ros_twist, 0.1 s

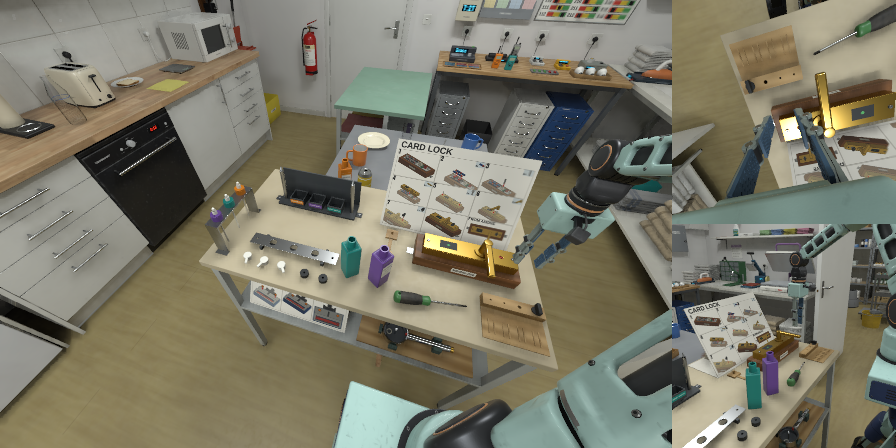R 496 -197 158, 0 0 -100, 0 100 0, 38. Base. Camera -4 159 680, 65 20 -73, 30 -95 0

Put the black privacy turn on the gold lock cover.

twist: {linear: {x: -0.119, y: -0.151, z: -0.053}, angular: {x: 0.00, y: 0.00, z: 0.00}}
gripper: {position: 0.038}
cmd_vel: {linear: {x: 0.000, y: 0.000}, angular: {z: 0.00}}
